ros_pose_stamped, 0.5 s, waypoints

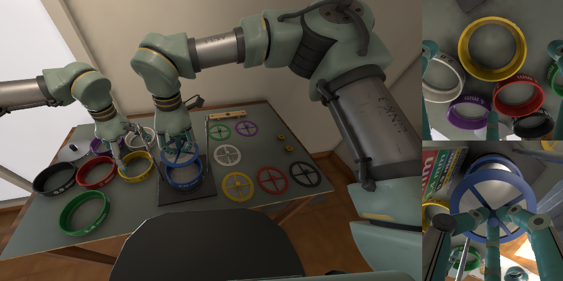R 406 75 190, 0 0 -100, -98 -19 0, 10, tips 0 -12 146, 11 7 146, -11 7 146. L 455 263 129, 0 0 -100, -98 -19 0, 138, tips 0 77 147, 66 -38 147, -66 -38 147. Base. Head -3 47. Camera 106 -2 537, 68 -4 -73, -6 -100 0
right_pose: {position: {x: 0.4055, y: 0.0750, z: 0.1897}, orientation: {x: 0.771, y: -0.637, z: 0.000, w: 0.002}}
right_gripper: {position: 0.0099}
right_thumb: {thumb_x: 0.0000, thumb_y: -0.0123, thumb_z: 0.1463}
right_index: {index_x: 0.0114, index_y: 0.0070, index_z: 0.1464}
right_middle: {middle_x: -0.0112, middle_y: 0.0068, middle_z: 0.1461}
left_pose: {position: {x: 0.4546, y: 0.2630, z: 0.1289}, orientation: {x: 0.770, y: -0.638, z: -0.002, w: 0.000}}
left_gripper: {position: 0.1376}
left_thumb: {thumb_x: 0.0000, thumb_y: 0.0773, thumb_z: 0.1467}
left_index: {index_x: 0.0664, index_y: -0.0383, index_z: 0.1470}
left_middle: {middle_x: -0.0662, middle_y: -0.0382, middle_z: 0.1469}
base: {forward: 0.0000, left: 0.0000, turn_left: 0.000}
head: {pan: -0.056, tilt: 0.816}

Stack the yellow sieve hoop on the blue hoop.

right_pose: {position: {x: 0.4051, y: 0.0756, z: 0.1217}, orientation: {x: 0.771, y: -0.637, z: -0.001, w: 0.001}}
right_gripper: {position: 0.0000}
right_thumb: {thumb_x: 0.0000, thumb_y: 0.0020, thumb_z: 0.1388}
right_index: {index_x: -0.0065, index_y: -0.0051, index_z: 0.1344}
right_middle: {middle_x: 0.0068, middle_y: -0.0032, middle_z: 0.1351}
left_pose: {position: {x: 0.4547, y: 0.2630, z: 0.0817}, orientation: {x: 0.770, y: -0.638, z: -0.001, w: 0.000}}
left_gripper: {position: 0.1371}
left_thumb: {thumb_x: 0.0000, thumb_y: 0.0777, thumb_z: 0.1468}
left_index: {index_x: 0.0664, index_y: -0.0385, index_z: 0.1470}
left_middle: {middle_x: -0.0661, middle_y: -0.0383, middle_z: 0.1470}
